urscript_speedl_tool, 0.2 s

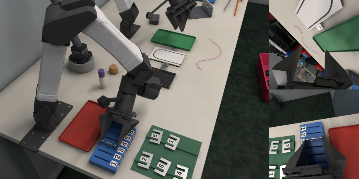R -71 599 397, -26 72 -65, -93 -1 36, 48. L 187 543 928, 51 81 -27, -18 41 89, 75. Camera 639, 0 70 71, 100 0 0

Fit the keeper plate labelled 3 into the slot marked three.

speedl(in_tool([-0.002, -0.001, 0.001, 0.00, 0.00, 0.00]), a=5) # right
rq_move(45) # right
speedl(in_tool([0.000, 0.000, 0.000, 0.00, 0.00, 0.00]), a=5) # left
rq_move(0) # left
